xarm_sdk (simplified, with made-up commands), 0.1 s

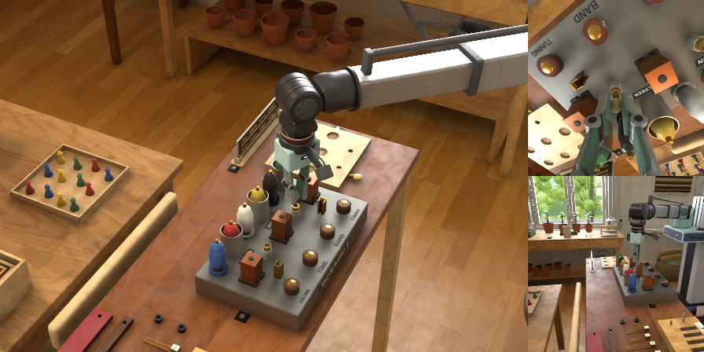R 651 663 115, 0 0 -100, 50 86 0, 13. Base. Camera 142 1767 1204, 35 -67 -65, -89 -46 -1
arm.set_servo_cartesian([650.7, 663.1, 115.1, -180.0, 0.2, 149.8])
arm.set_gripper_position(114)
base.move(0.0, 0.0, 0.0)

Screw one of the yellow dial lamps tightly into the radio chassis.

arm.set_servo_cartesian([652.1, 661.3, 107.1, -180.0, 0.2, 149.8])
arm.set_gripper_position(2)
base.move(0.0, 0.1, 0.0)
